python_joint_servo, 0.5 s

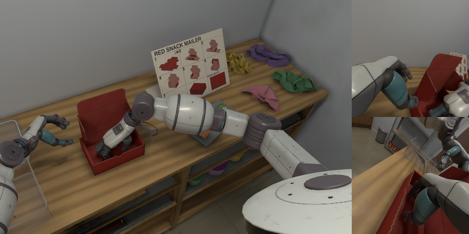R joints 89 25 -70 84 82 -61 -41, 771 69 33, 13 0 -99, 3 100 0, 52, tips 22 24 153, 29 95 154, 6 98 154. L joints 89 56 -70 85 117 -32 11, 852 224 156, -2 -76 -65, -99 12 -11, 58, tips 22 -19 153, 30 -97 154, 6 -97 154. Torso joints 460. Base. Camera 115 306 1034, 52 -41 -75, -53 -84 10
right.servo_j([1.546, 0.440, -1.224, 1.471, 1.437, -1.057, -0.710])
right.gripper.move(0.052)
right.move_thumb(0.022, 0.024, 0.153)
right.move_index(0.029, 0.095, 0.154)
right.move_middle(0.006, 0.098, 0.154)
left.servo_j([1.557, 0.979, -1.226, 1.490, 2.034, -0.554, 0.192])
left.gripper.move(0.058)
left.move_thumb(0.022, -0.019, 0.153)
left.move_index(0.030, -0.097, 0.154)
left.move_middle(0.006, -0.097, 0.154)
torso.move(0.460)
base.move(0.000, 0.000, 0.000)

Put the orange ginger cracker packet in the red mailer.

right.servo_j([1.617, 0.537, -1.181, 1.618, 1.449, -1.113, -0.608])
right.gripper.move(0.065)
right.move_thumb(0.021, 0.016, 0.153)
right.move_index(0.029, 0.101, 0.154)
right.move_middle(0.006, 0.100, 0.154)
left.servo_j([1.507, 0.971, -1.096, 1.455, 2.104, -0.709, -0.255])
left.gripper.move(0.057)
